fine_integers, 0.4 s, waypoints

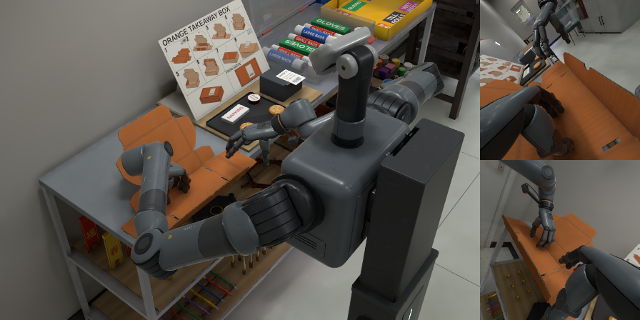R 458 -184 875, 19 20 -96, 84 48 26, 96, tips 18 -13 122, 29 106 123, 6 107 125, -18 107 121. L 570 26 819, 2 0 -100, 0 100 0, 50, tips 17 -14 124, 27 -79 125, 6 -80 124, -16 -80 121. Base. Camera -379 865 2002, 49 -59 -65, -78 -62 -2
45842,-18411,87488,15221,26451,4116,9600,1762,-1251,12205,2906,10604,12347,560,10735,12474,-1801,10732,12124,56955,2608,81921,26,31207,-70,4960,1725,-1364,12368,2650,-7942,12490,560,-8006,12417,-1555,-8006,12102,0,0,0

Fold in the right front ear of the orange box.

47548,-15904,83339,15542,26320,4101,7302,1703,291,12367,2757,9020,12483,560,9005,12472,-1651,9077,12131,56805,2896,80781,58,31278,25,4813,1744,-1460,12378,2649,-7883,12447,560,-8026,12421,-1589,-7984,12100,5,0,3
